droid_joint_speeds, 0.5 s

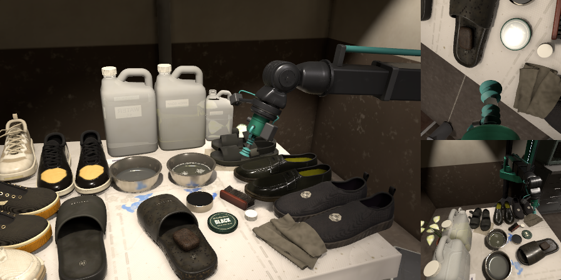R joints -39 94 123 123 9 -69 45, 659 529 203, 24 38 -89, -7 -91 -40, 40. Torso joints 523. Camera 397 1209 573, 42 -81 -42, -89 -47 2

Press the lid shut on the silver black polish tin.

[-0.03, -0.19, 0.102, 0.102, -0.24, -0.55, -0.77, 0.00, 0.000]
